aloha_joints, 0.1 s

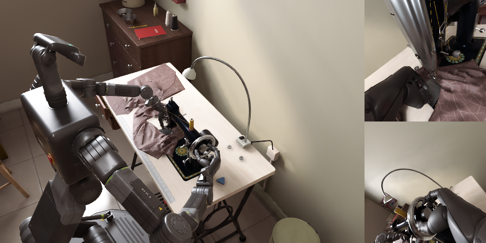R joints 16 73 -51 103 46 29 105, 442 -256 975, 26 97 -1, 97 -26 0, 44, tips 14 17 125, 24 76 125, 6 76 125, -10 40 66, -21 39 60. L joints 48 33 -63 70 84 -46 -15, 523 121 784, -20 -23 -95, -77 64 0, 6, tips 15 -30 125, 16 -59 125, 6 -43 74, -10 -40 66, -21 -39 60. Torso joints 337. Base. Camera -204 -904 1967, 47 57 -67, 77 -63 0
[0.840, 0.574, -1.091, 1.224, 1.461, -0.811, -0.263, 0.06, 0.015, -0.030, 0.125, 0.016, -0.059, 0.125, 0.006, -0.043, 0.074, -0.010, -0.040, 0.066, -0.021, -0.039, 0.060, 0.281, 1.276, -0.897, 1.802, 0.805, 0.510, 1.825, 0.46, 0.014, 0.017, 0.125, 0.024, 0.076, 0.125, 0.006, 0.076, 0.125, -0.010, 0.040, 0.066, -0.021, 0.039, 0.060, 0.337, 0.000, 0.000, 0.000]

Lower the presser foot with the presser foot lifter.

[0.843, 0.584, -1.086, 1.231, 1.467, -0.819, -0.266, 0.02, 0.015, -0.034, 0.124, 0.016, -0.059, 0.125, 0.006, -0.043, 0.075, -0.010, -0.040, 0.067, -0.021, -0.039, 0.060, 0.282, 1.276, -0.898, 1.801, 0.805, 0.510, 1.825, 0.46, 0.014, 0.017, 0.125, 0.024, 0.076, 0.125, 0.006, 0.076, 0.125, -0.010, 0.041, 0.066, -0.021, 0.039, 0.060, 0.337, 0.000, 0.000, 0.000]
